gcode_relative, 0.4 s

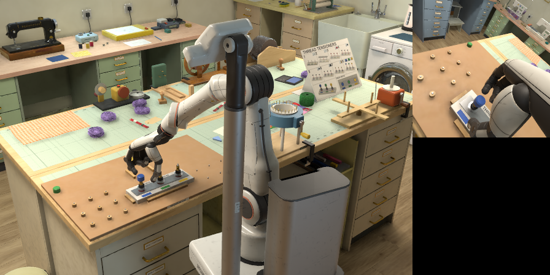R 532 221 104, -7 9 -99, 80 61 0, 39, tips 22 23 172, 22 104 163, 9 62 105, -14 57 94, -31 55 85. Base. Camera -973 645 1042, 81 -37 -45, -41 -91 0

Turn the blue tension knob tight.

G91 G1 X4.6 Y3.5 Z-7.2 A0.0 B-0.3 C14.6 S28.6
M100 (thumb) 0.8 9.1 -16.5
M100 (index) 1.8 -5.8 -3.4
